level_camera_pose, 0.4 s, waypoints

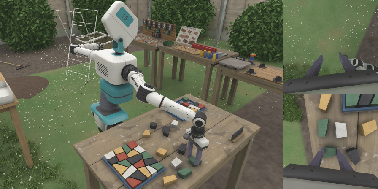R 293 840 844, 0 100 0, -46 0 89, 52. L -410 803 2065, 0 100 1, 91 0 -42, 68. Base. Camera 873, 1 47 88, 100 -1 0
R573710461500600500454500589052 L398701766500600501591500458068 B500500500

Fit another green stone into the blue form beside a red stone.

R573707461500600500454500589042 L398701766500600500591500458068
